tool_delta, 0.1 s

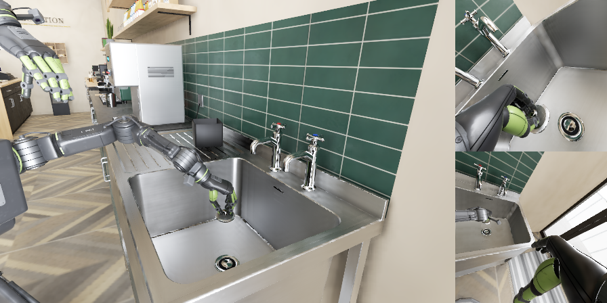R -398 69 579, 0 100 0, 96 0 -29, 96, tips 15 -12 123, 21 106 124, 4 106 125, -13 107 122, -28 104 102. L -4 478 773, 13 99 2, -99 13 -4, 11, tips 16 -35 124, 20 -62 126, 3 -58 124, -12 -55 122, -28 -57 109. Camera 677, 0 32 95, 100 -1 0

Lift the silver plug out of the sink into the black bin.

R500500500500500500500 L482496448501497494489t505471487i500523491m501507496r500500500l500500500
